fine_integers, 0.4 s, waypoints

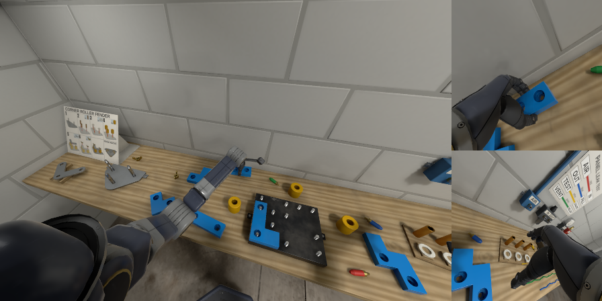R 411 -567 201, 23 -25 -94, 83 -46 32, 96, tips 15 -12 123, 21 106 124, 4 106 125, -13 107 122, -28 104 102. L 655 102 62, 1 0 -100, -99 -11 -1, 47, tips 15 -16 125, 24 -78 125, 6 -78 125, -10 -41 58, -21 -40 53. Base. Head 17 42. Camera 114 22 685, 71 21 -67, 29 -96 0
41066,-56719,20096,24310,13957,1114,9600,1502,-1211,12304,2109,10567,12423,399,10635,12531,-1250,10672,12161,-2811,10438,10221,65516,10229,6237,-23409,20919,-99,4741,1523,-1550,12464,2376,-7788,12530,616,-7794,12520,-972,-4053,5767,-2140,-3991,5266,0,0,0,2892,7279

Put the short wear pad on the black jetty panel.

41058,-56727,20092,24318,13961,1109,9600,1492,-1200,12307,2112,10562,12425,393,10631,12533,-1256,10666,12164,-2815,10434,10224,65481,10238,7257,-23422,20932,-70,3243,1624,-3461,12062,2276,-6736,12432,594,-6738,12317,-1066,-4219,5600,-2159,-4150,5080,-5,-2,1,2892,7279
